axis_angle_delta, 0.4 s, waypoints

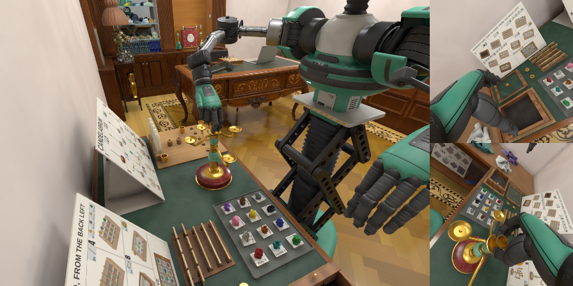R 469 -60 233, -1 -1 -100, 8 100 -1, 21, tips 15 29 124, 24 66 125, 6 66 125, -9 40 62, -21 39 56. L 394 430 314, 0 1 -100, -100 0 0, 96, tips 15 12 123, 21 -106 124, 4 -106 125, -13 -107 122, -28 -104 102. Base. Camera 734 544 579, -34 -77 -53, -91 41 0

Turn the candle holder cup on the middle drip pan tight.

right position: -0.1 0.0 0.1; rotation: 0.00 -0.01 -1.00 35.9; gripper: 0.7; thumb: 0.1 1.0 -0.3; index: -0.1 -0.6 -0.2; middle: 0.0 -0.7 -0.3; ring: -0.1 0.1 -0.4; little: 0.0 0.1 -0.3
left position: 0.0 0.0 0.0
base: 0.0 0.0 0.0
